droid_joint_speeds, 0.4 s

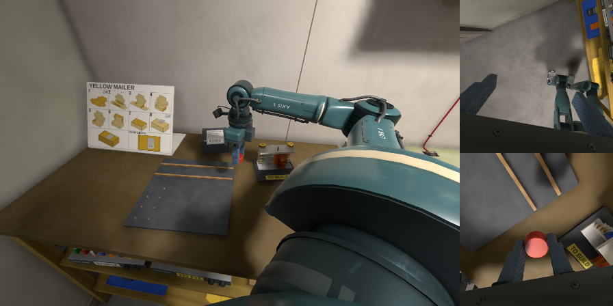R joints 57 83 -54 108 -92 95 7, 381 -433 131, -1 1 -100, 28 -96 -1, 31. L joints -14 126 26 89 125 -98 14, 402 421 359, 0 0 -100, 0 -100 0, 110. Torso joints 379. Base. Head -48 37. Camera 87 -65 501, 53 -59 -60, -74 -67 0

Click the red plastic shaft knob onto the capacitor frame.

[-0.11, 0.47, -0.01, -0.34, 0.19, -0.16, -0.70, 0.81, 0.00, 0.00, 0.00, 0.00, 0.00, 0.00, 0.00, 0.00, 0.000, 0.000, 0.000, 0.000, 0.00, 0.00]
